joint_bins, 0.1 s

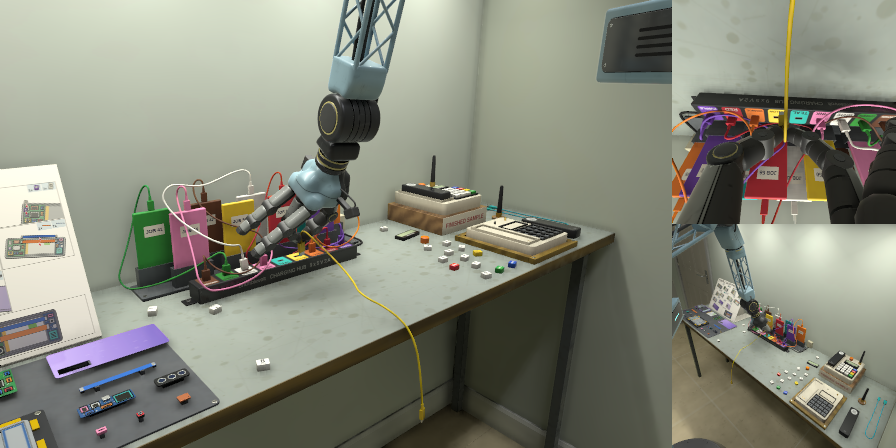R joints -54 63 -3 102 25 -15 -97, 565 571 921, 41 29 -86, -56 83 0, 1, tips 0 -12 175, 30 126 156, 0 12 178, -30 126 156. Torso joints 769. Base. Camera -398 589 1231, 95 -9 -29, -9 -100 0

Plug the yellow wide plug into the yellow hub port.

130 128 128 125 130 133 130 0 128 128 128 128 128 128 128 128 128 128 128 128 128 128 128 128
